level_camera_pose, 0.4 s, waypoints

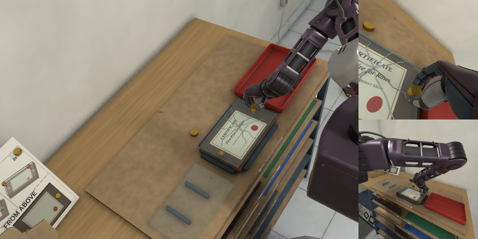R 109 1015 851, 1 100 -1, -63 1 78, 21, tips 12 22 105, 20 56 105, 5 56 105, -8 36 48, -18 35 43. Base. Camera 1089, -12 77 63, 99 15 0
R527754463501600499437501578021t500500500i500500500m500500500r500500500l500500500 B500500500

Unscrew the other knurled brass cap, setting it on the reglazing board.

R527753463500600500410500544005t500513496i499496499m500493497l500500501
